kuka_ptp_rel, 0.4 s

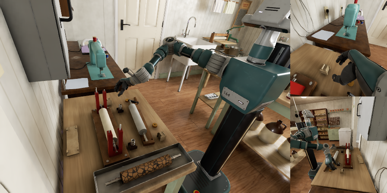R joints 102 75 -124 109 -145 73 -29, 540 -445 826, 53 2 -85, 3 -100 0, 41, tips 15 19 124, 24 75 125, 6 74 126, -10 40 66, -22 39 60. Torso joints 598. Base. Camera 765 342 1339, -40 -74 -55, -90 42 10

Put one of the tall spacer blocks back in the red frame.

PTP_REL {A1 -0.82, A2 -0.66, A3 0.59, A4 -0.93, A5 0.10, A6 -0.36, A7 0.06}
GRIP(41.2)
